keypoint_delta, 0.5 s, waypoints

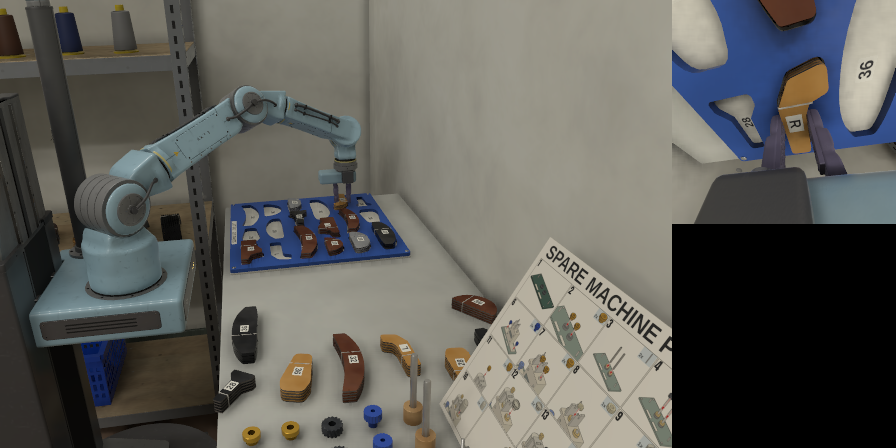R 14 558 1599, 0 100 0, -99 0 -15, 23. Base. Camera 1367, -1 37 93, 100 3 0

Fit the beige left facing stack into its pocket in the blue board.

R502495500514499502484499498 B500500500
